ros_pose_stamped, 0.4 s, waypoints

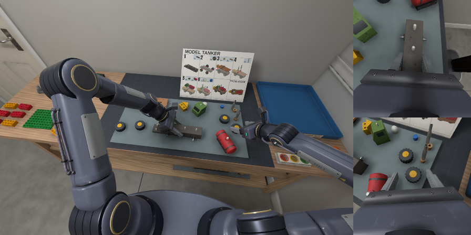R 502 -248 890, 62 35 -70, 49 -87 0, 77. L 463 39 862, -3 -66 -75, -100 4 0, 46. Base. Camera 47 8 1501, 61 8 -79, 12 -99 0
right_pose: {position: {x: 0.5022, y: -0.2481, z: 0.8899}, orientation: {x: -0.893, y: -0.232, z: -0.373, w: 0.099}}
right_gripper: {position: 0.0770}
left_pose: {position: {x: 0.4629, y: 0.0393, z: 0.8623}, orientation: {x: 0.649, y: -0.676, z: 0.242, w: 0.253}}
left_gripper: {position: 0.0462}
base: {forward: 0.0000, left: 0.0000, turn_left: 0.000}

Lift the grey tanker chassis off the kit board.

right_pose: {position: {x: 0.5023, y: -0.2480, z: 0.8899}, orientation: {x: -0.893, y: -0.232, z: -0.373, w: 0.099}}
left_pose: {position: {x: 0.4622, y: 0.0396, z: 0.8691}, orientation: {x: 0.648, y: -0.676, z: 0.242, w: 0.252}}
left_gripper: {position: 0.0362}
base: {forward: -0.0001, left: -0.0002, turn_left: 0.000}
